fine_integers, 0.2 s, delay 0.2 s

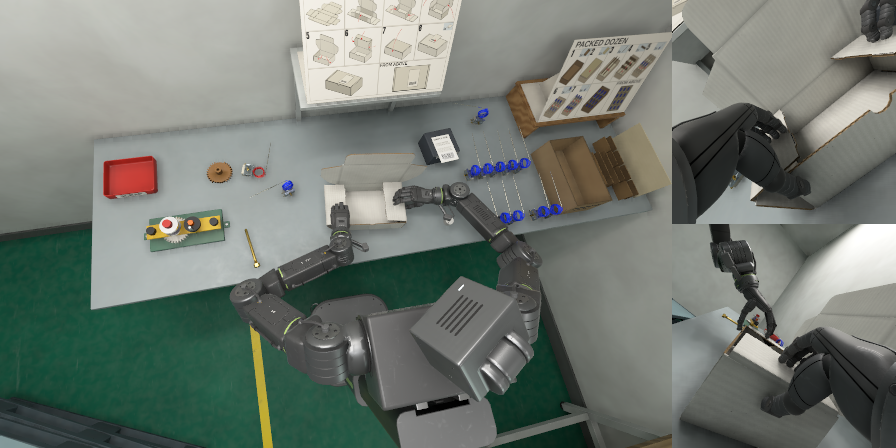R 482 -152 80, 3 64 -77, 20 75 63, 48, tips 12 8 105, 18 67 106, 3 70 106, -10 67 102, -23 69 92. L 460 65 77, 31 -11 -94, -94 13 -33, 65, tips 13 -1 104, 17 -78 105, 3 -78 105, -11 -78 102, -23 -79 90. Base. Camera 142 246 1133, 27 -14 -95, -16 -98 9
48242,-15241,8044,-3126,-28950,-10587,4818,1239,768,10459,1752,6655,10553,349,7037,10568,-1019,6687,10218,-2331,6869,9200,46040,6518,7690,-19159,22341,-4363,6504,1281,-60,10441,1747,-7821,10542,320,-7828,10509,-1067,-7799,10196,-2321,-7912,8972,0,0,0

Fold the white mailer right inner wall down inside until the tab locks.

48540,-15059,6544,-3258,-29740,-5639,4548,1334,739,10453,1751,6207,10528,351,7009,10522,-1012,6717,10205,-2338,6278,9198,45860,6661,6501,-19468,22563,-4036,5015,1289,-68,10444,1744,-7813,10544,324,-5647,10319,-1063,-7819,10195,-2311,-7918,8968,0,-6,-2
